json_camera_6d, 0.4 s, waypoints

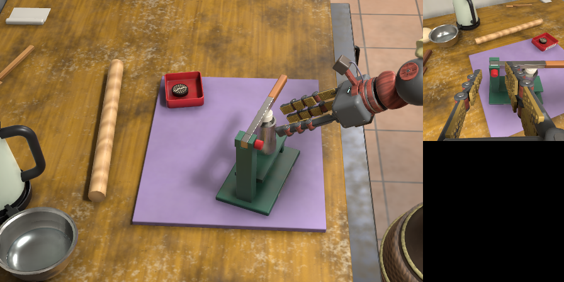R 156 -40 1398, -74 23 63, 37 -64 67, 43. Camera 1224, -3 -73 -69
{"arm": {"position": [0.156, -0.040, 1.398], "rotation": [-0.558, -0.731, -0.393, 0.374, -0.644, 0.667], "gripper": 0.043}}

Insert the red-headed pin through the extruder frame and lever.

{"arm": {"position": [0.166, -0.058, 1.374], "rotation": [-0.557, -0.736, -0.384, 0.392, -0.641, 0.660], "gripper": 0.070}}
